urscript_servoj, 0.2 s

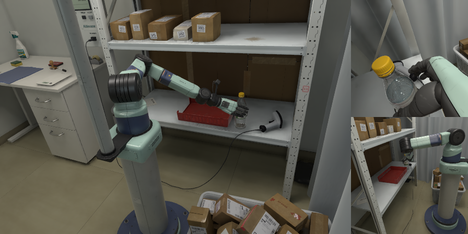R joints -22 96 -58 93 37 -7 126, 564 -352 638, 74 -35 -57, -43 -90 0, 86, tips 15 -1 126, 21 98 126, 4 101 126, -12 99 122, -28 99 105. Camera -749 -616 1396, 76 40 -52, 41 -91 -10
servoj([-0.3867, 1.6780, -1.0204, 1.6266, 0.6478, -0.1232, 2.1979])
rq_move(27)
set_thumb([0.015, -0.001, 0.126])
set_index([0.021, 0.098, 0.126])
set_middle([0.004, 0.101, 0.126])
set_ring([-0.012, 0.099, 0.122])
set_little([-0.028, 0.099, 0.105])

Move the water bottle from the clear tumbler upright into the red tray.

servoj([-0.3640, 1.7060, -1.0506, 1.5569, 0.6637, -0.0774, 2.1934])
rq_move(26)
set_thumb([0.015, -0.003, 0.125])
set_middle([0.004, 0.099, 0.126])
set_ring([-0.012, 0.098, 0.122])
set_little([-0.028, 0.099, 0.106])
